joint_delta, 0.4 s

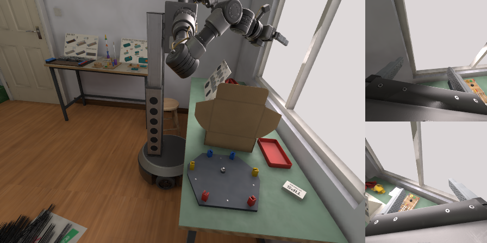R joints -9 69 54 129 -68 3 -96, 465 -465 1293, 86 38 -36, 46 -86 20, 110. L joints -10 113 24 144 -35 -34 -54, 508 349 1338, 93 -17 -34, -25 -95 -21, 110. Torso joints 852. Base. Camera 67 -1347 1395, 3 85 -52, 100 1 7

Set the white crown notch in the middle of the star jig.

R504466412568556338521458 L500500500499500501500500
